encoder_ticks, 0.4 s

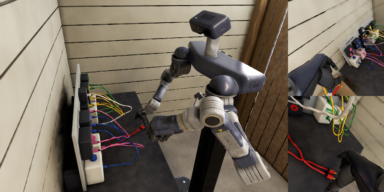R joints 92 51 -142 109 -3 -86 121, 303 -321 67, 0 0 -100, 46 -89 0, 71, tips 15 -12 123, 15 104 124, 6 43 74, -10 41 66, -21 39 60. L joints 82 75 -39 100 102 -95 -6, 407 343 519, 12 -25 -96, -88 43 -22, 12, tips 15 -28 124, 16 -66 125, 6 -44 75, -10 -40 66, -21 -39 59. Torso joints 745. Base. Camera 598 864 1014, -22 -83 -51, -97 24 2
3090,2628,431,3294,2017,1075,3420,71,15,-12,123,15,104,124,6,43,74,-10,41,66,-21,39,60,2980,2902,1603,3190,3210,969,1982,12,15,-28,124,16,-66,125,6,-44,75,-10,-40,66,-21,-39,59,745,0,0,2048

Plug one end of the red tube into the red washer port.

3091,2635,437,3310,2023,1065,3415,71,15,-12,123,16,106,124,6,43,74,-10,41,65,-21,39,59,2976,2916,1610,3183,3218,965,1990,12,15,-28,124,15,-66,125,6,-44,75,-10,-40,66,-21,-39,59,731,0,0,2048
